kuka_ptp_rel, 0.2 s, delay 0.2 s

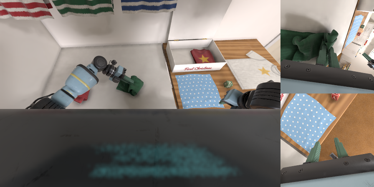R joints 70 88 -75 144 48 -80 100, 318 -392 277, 29 -22 -93, -61 -79 0, 40. L joints 58 21 -46 68 89 -72 12, 515 58 169, -10 -76 -64, -9 -63 77, 8. Torso joints 470. Base. Head 0 62. Camera 136 0 729, 47 0 -88, 0 -100 0

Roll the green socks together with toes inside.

L: PTP_REL {A1 0.23, A2 0.52, A3 -0.71, A4 0.63, A5 -1.72, A6 0.26, A7 1.87}
L: GRIP(6.1)
